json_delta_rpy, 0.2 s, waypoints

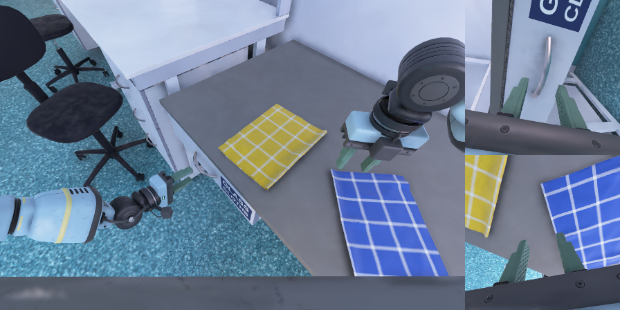R 436 -256 901, 0 0 -100, -17 -99 0, 40. L 537 146 675, 68 -69 -25, -18 18 -97, 41. Base. Head 0 54. Camera 198 0 1266, 58 0 -81, 0 -100 0

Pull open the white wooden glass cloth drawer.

{"right": {"position": {"x": 0.4, "y": -0.2, "z": -0.2}}, "left": {"position": {"x": 12.2, "y": -12.1, "z": -5.1}, "rotation": {"roll": 0.2, "pitch": 0.0, "yaw": 0.0}}, "base": {"forward": 0.1, "left": 0.1, "turn_left": 0.0}}
